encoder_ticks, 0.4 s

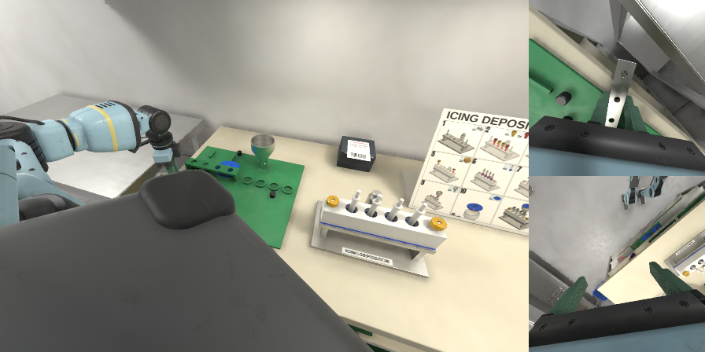R joints 4 131 41 106 -44 98 -141, 349 -314 1305, 0 0 -100, 0 100 0, 110. L joints 122 106 -120 87 86 -75 -49, 252 694 904, 0 0 -100, 54 84 0, 26. Torso joints 481. Base. Head 48 43. Camera 116 62 1408, 49 55 -68, 75 -67 0
2097,3541,2520,3254,1550,3165,448,110,3438,3250,686,3042,3029,1189,1490,26,481,0,0,2048,2597,2533

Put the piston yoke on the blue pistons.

2097,3541,2520,3254,1550,3165,448,110,3440,3262,708,3029,3028,1168,1306,14,481,0,0,2048,2596,2533
